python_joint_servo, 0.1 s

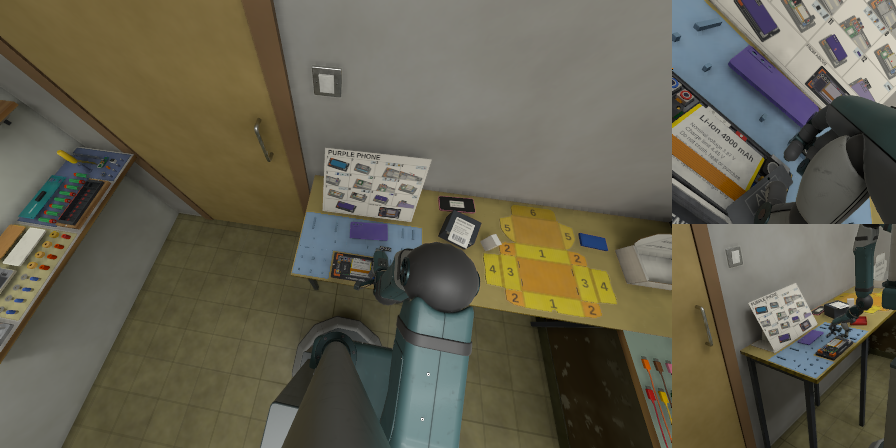R joints -90 62 120 -43 -1, 45 469 32, 1 6 -100, -1 100 6, 14, tips 17 27 106, 17 68 107, 6 43 74. Torso joints 802. Base. Head 100 66. Camera -71 232 908, -7 40 -91, 98 18 0
arm.servo_j([-1.572, 1.085, 2.090, -0.743, -0.009])
arm.gripper.move(0.014)
arm.move_thumb(0.017, 0.027, 0.106)
arm.move_index(0.017, 0.068, 0.107)
arm.move_middle(0.006, 0.043, 0.074)
torso.move(0.802)
base.move(0.000, 0.000, 0.000)
head.move(1.752, 1.151)

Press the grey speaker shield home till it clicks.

arm.servo_j([-1.581, 1.099, 2.073, -0.751, 0.005])
arm.move_thumb(0.018, 0.027, 0.106)
head.move(1.749, 1.150)
